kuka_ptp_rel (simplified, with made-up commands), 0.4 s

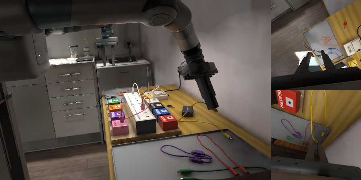R joints 93 10 -119 69 80 -92 -42, 725 -193 125, 9 -58 -81, 98 21 -4, 11. L joints 97 89 -96 127 -89 91 -73, 397 491 213, -1 0 -100, 94 -35 -1, 46. Torso joints 711. Base. Camera 334 -862 400, 16 95 -26, 98 -18 -6

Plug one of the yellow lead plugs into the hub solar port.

R: PTP_REL {A1 1.11, A2 3.21, A3 8.81, A4 8.22, A5 10.51, A6 3.00, A7 0.03}
R: GRIP(0.0)
